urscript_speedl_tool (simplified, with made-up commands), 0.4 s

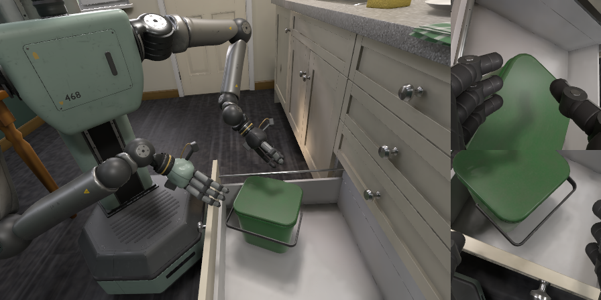R -90 484 506, 72 69 10, 37 -26 -89, 122, tips 0 -69 145, 23 68 146, 0 70 147, -23 68 146. L 137 524 656, 64 62 -44, 2 -59 -80, 45, tips 0 33 145, 23 -30 147, 0 -30 147, -23 -30 147. Camera 810, -6 57 82, 99 10 0

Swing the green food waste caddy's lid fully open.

right: speedl(in_tool([0.132, -0.010, 0.163, 0.22, -0.28, -0.61]), a=5)
right: rq_move(11)
right: set_thumb([0.000, 0.000, 0.000])
right: set_index([0.000, 0.000, 0.000])
right: set_middle([0.000, -0.005, 0.000])
right: set_ring([0.000, 0.000, 0.000])
left: speedl(in_tool([-0.017, -0.019, 0.037, 0.01, -0.01, 0.00]), a=5)
left: rq_move(167)
left: set_thumb([0.000, 0.000, 0.000])
left: set_index([0.000, 0.000, 0.000])
left: set_middle([0.000, 0.000, 0.000])
left: set_ring([0.000, 0.000, 0.000])
